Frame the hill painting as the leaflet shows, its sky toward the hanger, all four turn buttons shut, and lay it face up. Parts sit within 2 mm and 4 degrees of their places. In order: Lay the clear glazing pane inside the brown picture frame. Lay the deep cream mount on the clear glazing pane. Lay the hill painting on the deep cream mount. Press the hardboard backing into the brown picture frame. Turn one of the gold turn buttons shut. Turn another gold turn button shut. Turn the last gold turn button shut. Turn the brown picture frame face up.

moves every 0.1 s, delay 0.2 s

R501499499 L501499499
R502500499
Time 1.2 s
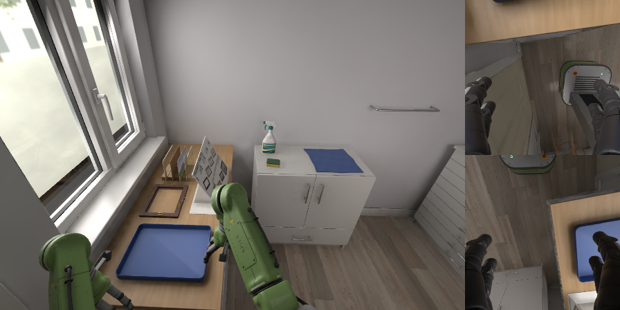C531 R496660353500600500402500520126t518426647i518574647m482574647r482426647e526613284 L406672325500600500598500480126t518574647i518426647m482426647r482574647e445626261 E511532

R504502500501499499500
R509505501502497496500
R515508502503495493500
R521511504505493491500
R527513506506490488500
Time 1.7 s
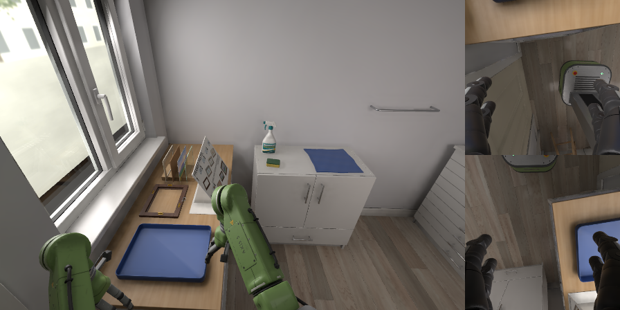C531 R498661354503600501402502518126t518426647i518574647m482574647r482426647e526614283 L406672325500600500598500480126t518574647i518426647m482426647r482574647e445626261 E511532

R533514507506488484500
R538514508506486481500e503515492
R543513508506483477500e504518489
R548511508505480473500
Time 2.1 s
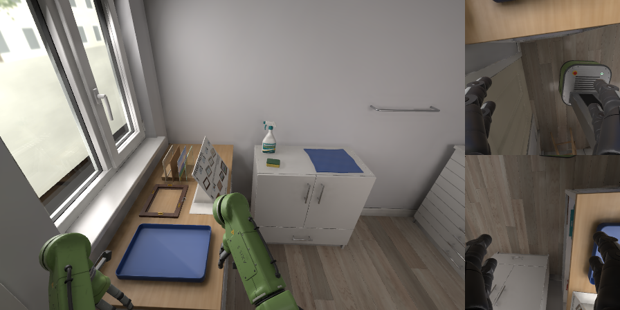C531 R509667357518598509402518506126t518426647i518574647m482574647r482426647e527617281 L406672325500600500598500480126t518574647i518426647m482426647r482574647e445626261 E511532

R550506508503478470500
R552500507502477466500
R551494507500475461500
R548488505496473457500
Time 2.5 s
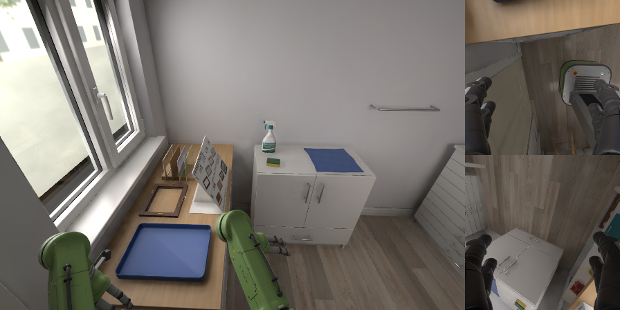C531 R531670362551582526420556479126t518426647i518574647m482574647r482426647e530625273 L406671325500600500598500480126t518574647i518426647m482426647r482574647e445626261 E511532

R543482502493473453500
R536477500491474449500
R526475498489475445500
R512471498489476443500
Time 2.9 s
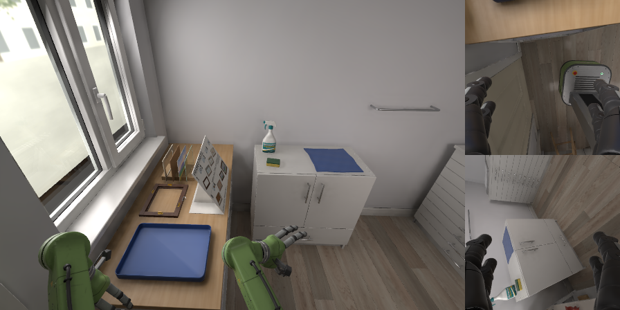C531 R551663364577544546479585452126t518426647i518574647m482574647r482426647e534632263 L406671325500600500598500480126t518574647i518426647m482426647r482574647e445626261 E511532

R494467503492476444500
R475461510495475449500
R458458516498474455500
R446457519499474459500
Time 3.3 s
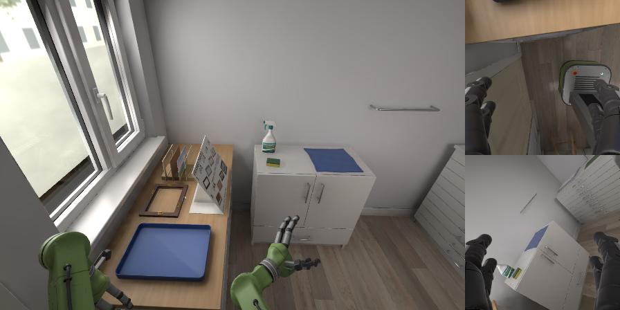C531 R553649367571493571559562447126t518426647i518574647m482574647r482426647e539637252 L406671326500600500598500480126t518574647i518426647m482426647r482574647e445626261 E511532

R438461517498474461500
R434468513497475461500
R433479507496476459500
R435491502494478458500
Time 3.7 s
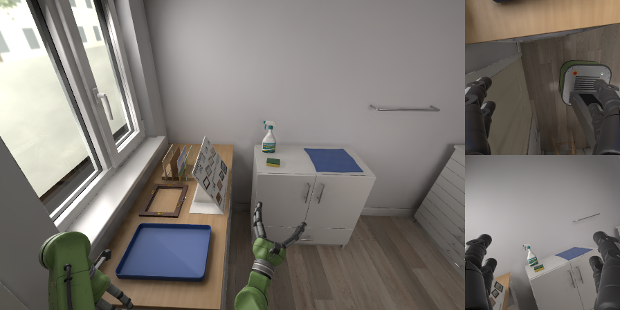C531 R532634374535469588593520470126t518426647i518574647m482574647r482426647e540638249 L406671326500600500598500480126t518574647i518426647m482426647r482574647e445626261 E511532

R440504498492480457500
R447515494491482456500
R457526492490484455500
R469535490489486454500
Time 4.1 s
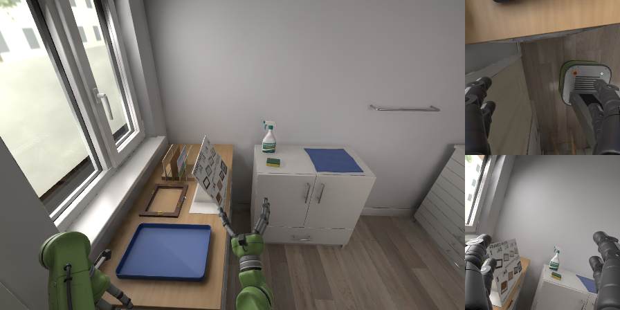C531 R504630377488471595592462500126t518426647i518574647m482574647r482426647e541636247 L406671326500600500598500480126t518574647i518426647m482426647r482574647e445626261 E511532

R483540488487489453500
R499543487486493453500
R516543490486495453500
R531541494487495452500
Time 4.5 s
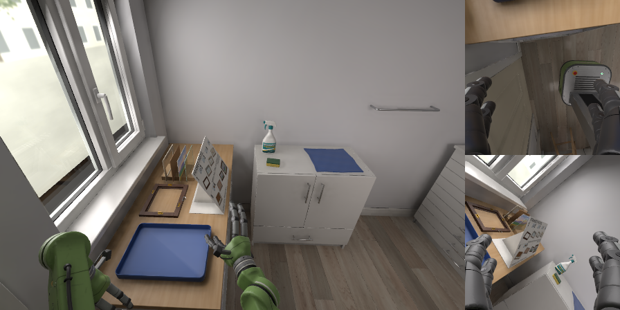C531 R490645374461505592548416525126t518426647i518574647m482574647r482426647e543636244 L406671326500600500598500480126t518574647i518426647m482426647r482574647e445626261 E511532

R541536498486492453500
R543530500486486457500
R537521501487480463500
R530514499489475469500
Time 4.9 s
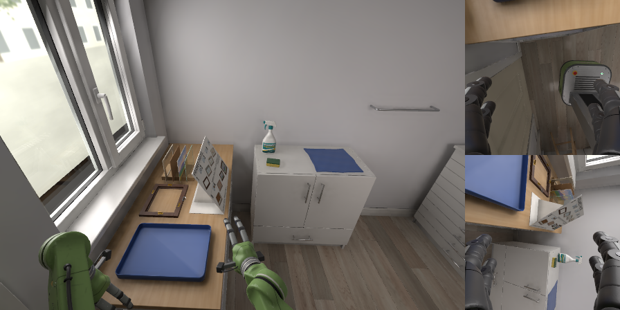C531 R501663371472546584484411543126t518426647i518574647m482574647r482426647e543633245 L406671326500600500598500480126t518574647i518426647m482426647r482574647e445626262 E511532

R525508497491471474500
R523503494493468477500
R521499492495466480500
R521496490497464481500
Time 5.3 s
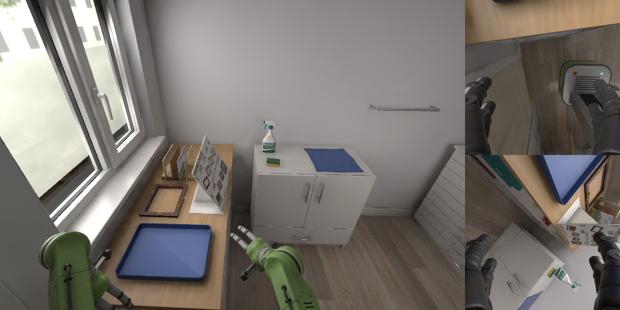C531 R514671370474570566433438540126t518426647i518574647m482574647r482426647e544629252 L406671326500600500598500480126t518574647i518426647m482426647r482574647e445626261 E511532

R523494488498462481500
R527494485498460478500
R532493482497460475500
R537493479495463472500
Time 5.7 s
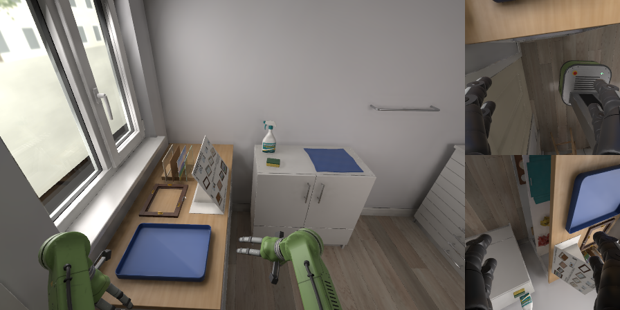C531 R523671366467582547407462500126t518426647i518574647m482574647r482426647e547625259 L406671325500600500598500480126t518574647i518426647m482426647r482574647e445626261 E511532

R542491478493466471500
R545489478491469471500
R546485479490472472500
R545482479489475473500
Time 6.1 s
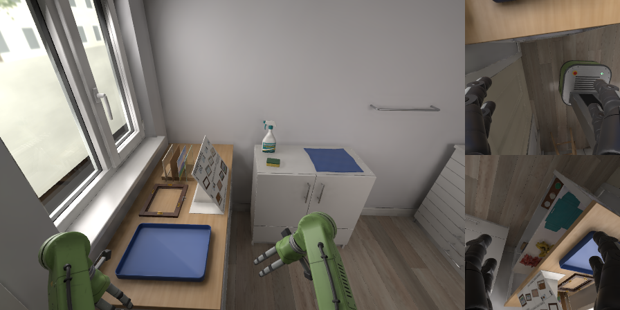C531 R538668357480595526413496450126t518426647i518574647m482574647r482426647e548621264 L406671325500600500598500480126t518574647i518426647m482426647r482574647e445626261 E511532

R542479480488478476500
R539476482487480478500
R537475483487482480500
R533475484488485482500
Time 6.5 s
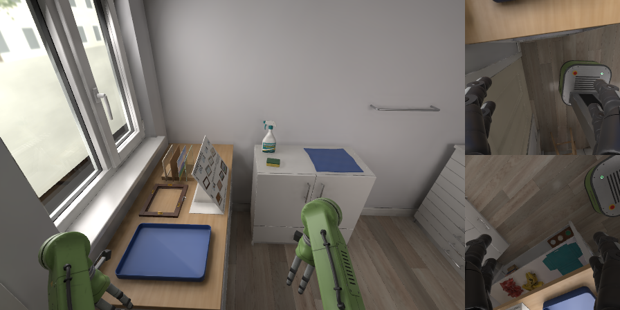C531 R559660347513599508443514419126t518426647i518574647m482574647r482426647e549615268 L406671325500600500598500480126t518574647i518426647m482426647r482574647e445626261 E511532

R529476486488487484500
R524478487489489487500
R521480489490491489500
R517482490492493491500
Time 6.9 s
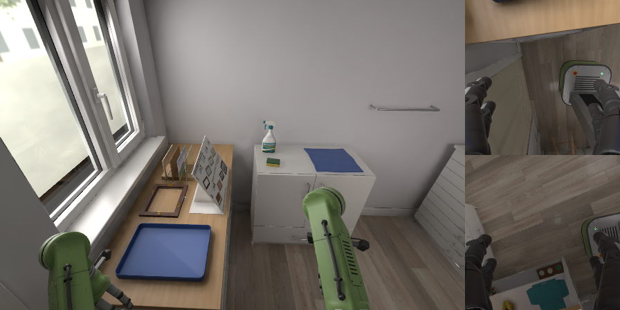C531 R573650341535593496466509406126t518426647i518574647m482574647r482426647e549612269 L406671325500600500598500480126t518574647i518426647m482426647r482574647e445626261 E511532

R514485492493494493500
R510489494495496494500
R506492496497498496500
R503496497
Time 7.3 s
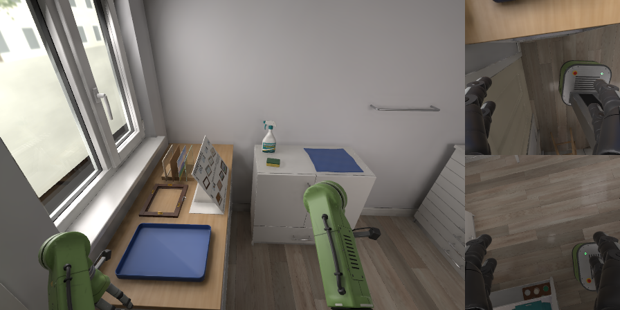C531 R580644337545589491476502403126t518426647i518574647m482574647r482426647e549610269 L406671325500600500598500480126t518574647i518426647m482426647r482574647e445626261 E511532

hold
hold
hold
hold
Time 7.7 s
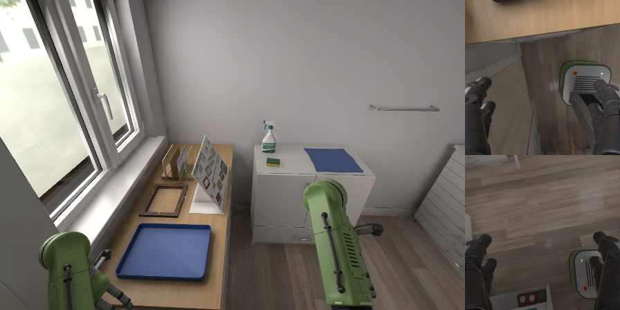C531 R581641337549587489478500403126t518426647i518574647m482574647r482426647e549610270 L406671325500600500598500480126t518574647i518426647m482426647r482574647e445626261 E511532

hold
R500499498
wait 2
R501500498
hold
E499502
E492519
E479547
E466575
